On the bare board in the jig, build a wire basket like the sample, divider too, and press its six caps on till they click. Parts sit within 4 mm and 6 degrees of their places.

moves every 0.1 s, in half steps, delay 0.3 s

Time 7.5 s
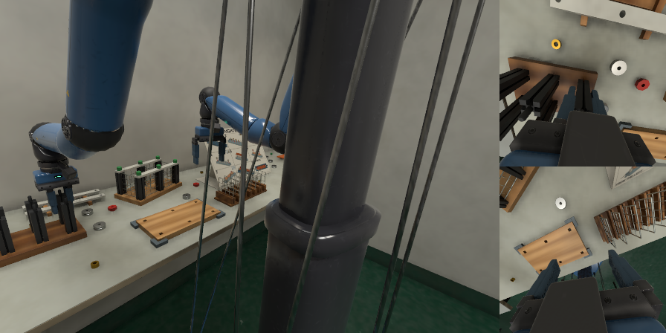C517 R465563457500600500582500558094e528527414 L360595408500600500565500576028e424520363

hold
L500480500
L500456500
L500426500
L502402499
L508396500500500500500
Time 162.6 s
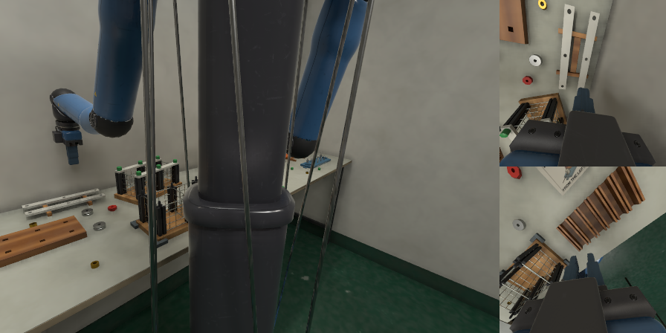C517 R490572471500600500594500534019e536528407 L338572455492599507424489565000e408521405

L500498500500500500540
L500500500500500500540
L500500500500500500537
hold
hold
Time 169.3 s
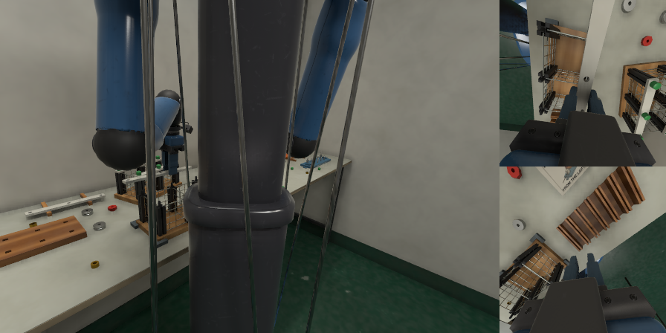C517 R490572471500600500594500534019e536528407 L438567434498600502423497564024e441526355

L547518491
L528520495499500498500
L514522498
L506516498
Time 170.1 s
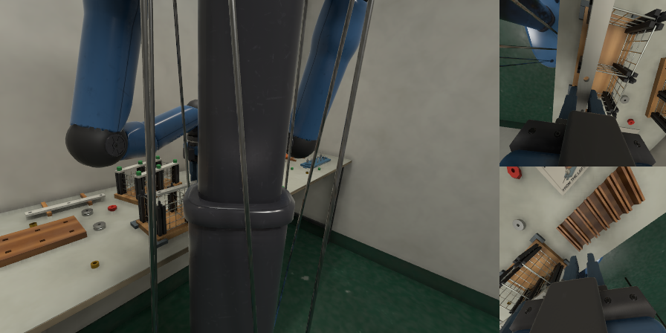C517 R490572471500600500594500534019e536528407 L460573430500600500423500564024e429526356

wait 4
L499500498
L501500496
L502502493500502500500
L502504491
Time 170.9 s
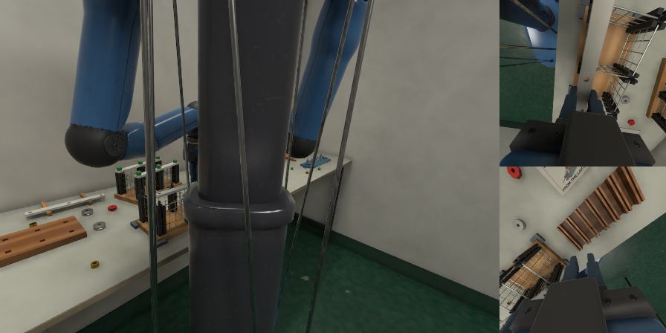C517 R490572471500600500594500534019e536528407 L460574430500600500423500564024e429526356

L500508492498502501500
L500512494
L501514498
L500514500
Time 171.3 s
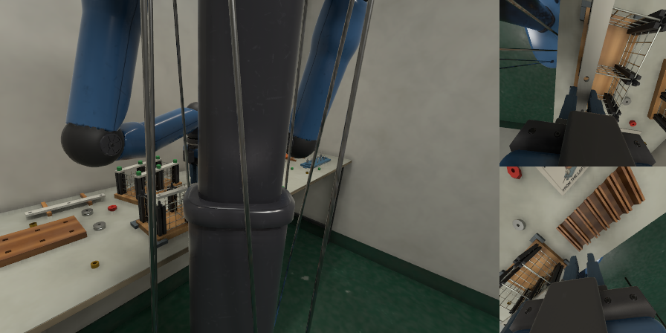C517 R490572471500600500594500534019e536528407 L461575428500600500423500564024e428525355

L500514500
L499514498
L499514498
L500512500
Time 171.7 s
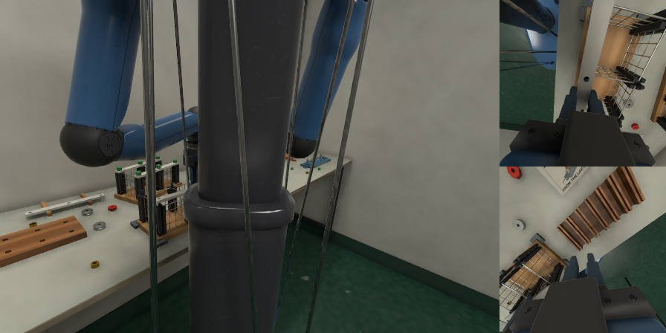C517 R490572471500600500594500534019e536528407 L461578428500600499424500565024e428525355

L500510500
hold
L500504500
L500502500
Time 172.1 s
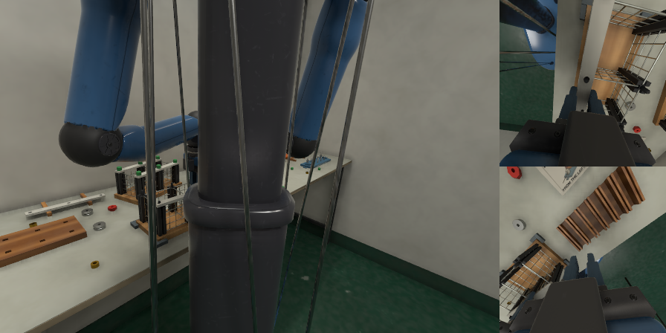C517 R490572471500600500594500534019e536528407 L461582428500600500424500565024e428525355

hold
hold
L500502500500500500516
hold
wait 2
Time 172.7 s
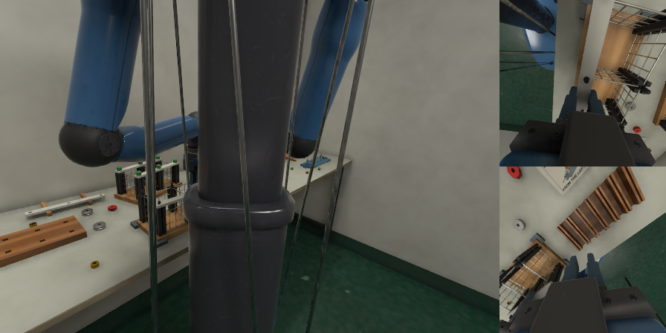C517 R490572471500600500594500534019e536528407 L461582428500600500424500565023e428525355

hold
hold
hold
hold
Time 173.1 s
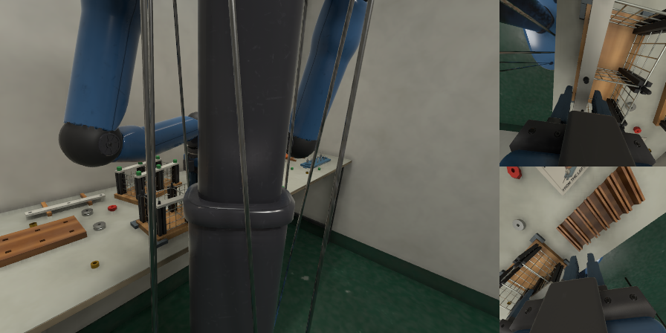C517 R490572471500600500594500534019e536528407 L461582428500600500424500565039e428525355

L500492500
L500482500
L496470501
L488462503
L473466509
L458474513
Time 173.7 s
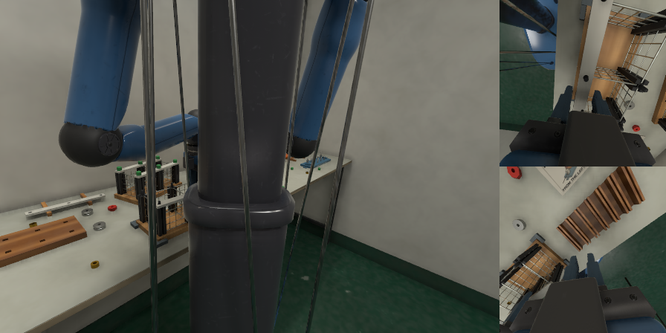C517 R490572471500600500594500534019e536528407 L460580428500600500424500565039e428525355

L437482521
L420490527
L409496531
L404498534
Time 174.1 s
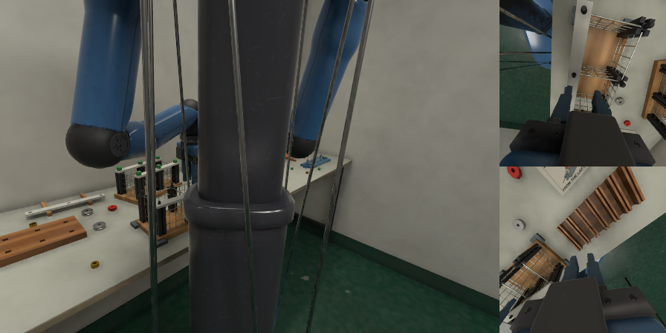C517 R490572471500600500594500534019e536528407 L453573430500600500424500565039e432525354

L400500535
L400500535
L401500533
L404500530
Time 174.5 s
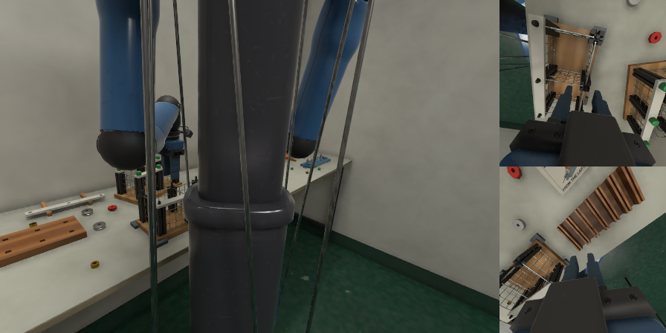C517 R490572471500600500594500534019e536528407 L433572437501600500424501565039e443527358

L411500524
L418500520
L427500513
L432500508
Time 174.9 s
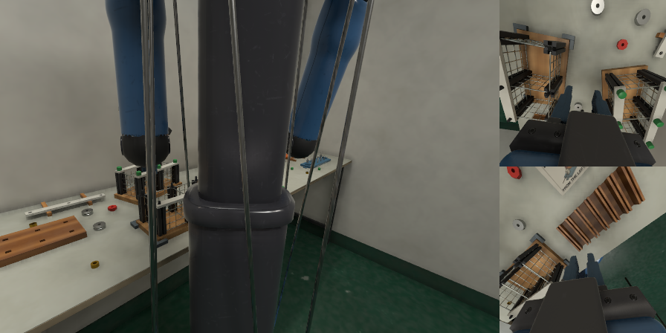C517 R490572471500600500594500534019e536528407 L412572444501600500424501565039e445529371

L435502505
L434508501
L427520499
L421528500
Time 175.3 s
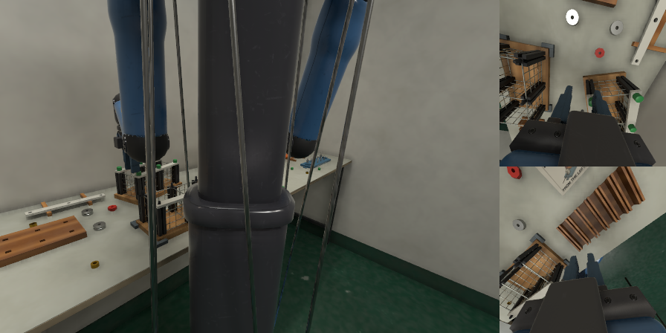C517 R490572471500600500594500534019e536528407 L396572446501600500424501565039e441530381

L415538500
L409544500
L406546498
L406546498
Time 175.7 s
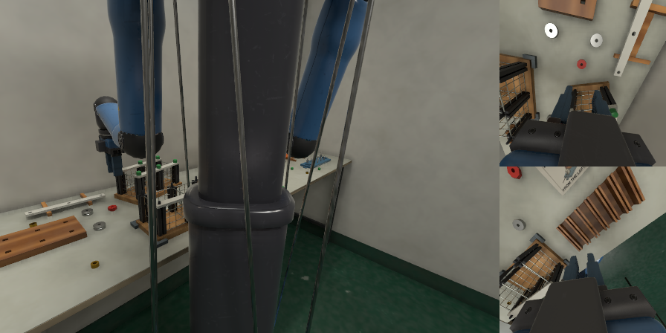C517 R490572471500600500594500534019e536528407 L379577446501600500424501565039e435530388

L411546499
L417542499501502502500
L438530500
L463518500
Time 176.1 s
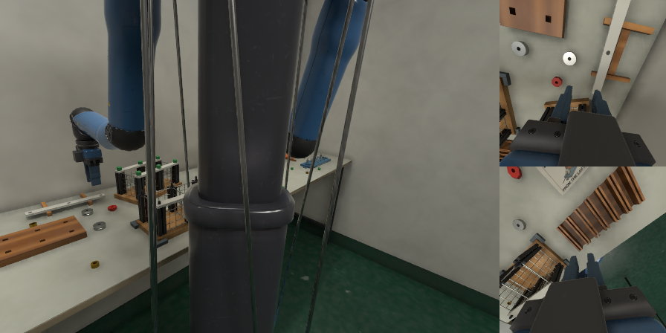C517 R490572471500600500594500534019e536528407 L358588446501600500424501565039e423527396

L484508500
hold
hold
hold
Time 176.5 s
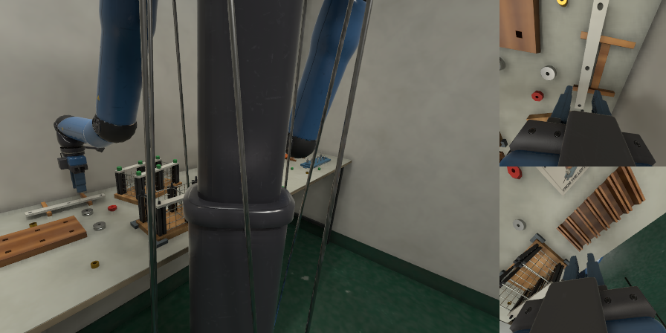C517 R490572471500600500594500534019e536528407 L347594445501600500424501565039e413524401

hold
hold
L500506500
L498512499
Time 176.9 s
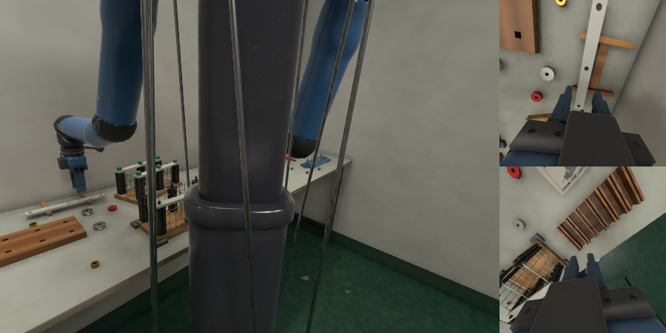C517 R490572471500600500594500534019e536528407 L347594446500600500424500565039e412524401

L498522499500498500500
L498530499
L498534499
L498532499
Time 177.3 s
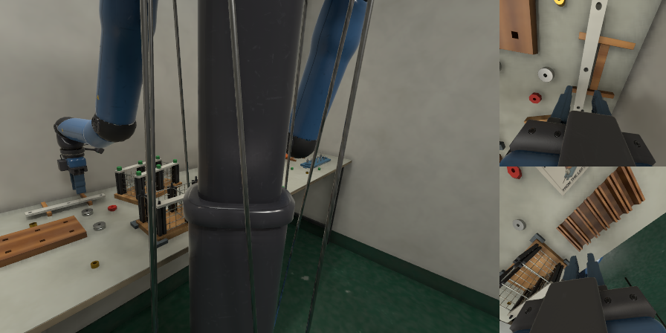C517 R490572471500600500594500534019e536528407 L346596445500600500424500565039e412523402

L499528498
L500524500
L502518499
L500510500500500500461
